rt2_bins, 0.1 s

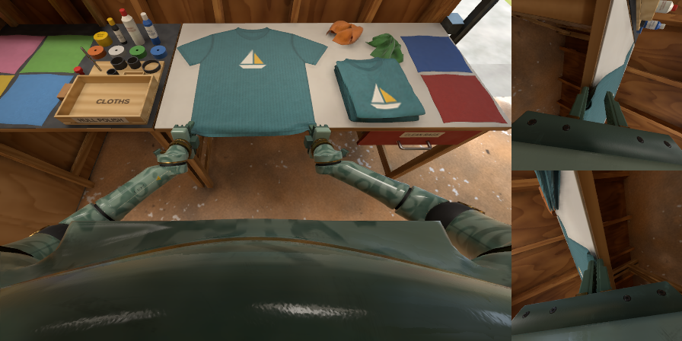R 539 -215 829, 90 0 -43, -43 1 -90, 3. L 534 240 837, 91 -1 -41, 41 1 91, 30. Base. Head 0 66. Camera 109 0 1400, 41 0 -91, 0 -100 0

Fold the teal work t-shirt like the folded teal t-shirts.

0 128 128 128 128 128 128 251 129 128 128 128 128 128 218 128 128 128 128 128
